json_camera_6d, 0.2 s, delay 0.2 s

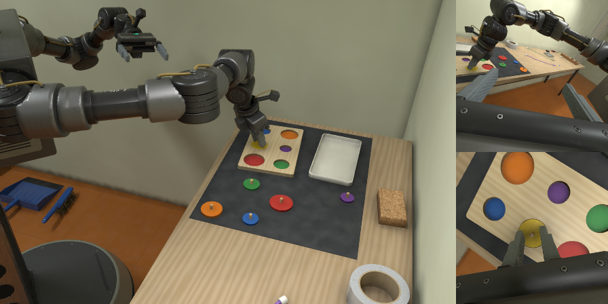R 94 -37 1338, 29 66 69, 50 51 -70, 27. L -244 -286 1333, 45 60 -66, -87 13 -47, 110. Camera 778, 1 -81 -58
{"right": {"position": [0.094, -0.037, 1.338], "rotation": [0.819, -0.546, 0.178, 0.495, 0.514, -0.701], "gripper": 0.027}, "left": {"position": [-0.244, -0.286, 1.333], "rotation": [0.195, -0.790, -0.581, -0.871, 0.133, -0.473], "gripper": 0.110}}

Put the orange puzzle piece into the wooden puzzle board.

{"right": {"position": [0.093, -0.043, 1.331], "rotation": [0.818, -0.547, 0.178, 0.496, 0.513, -0.701], "gripper": 0.030}, "left": {"position": [-0.244, -0.286, 1.333], "rotation": [0.194, -0.791, -0.581, -0.871, 0.133, -0.473], "gripper": 0.110}}
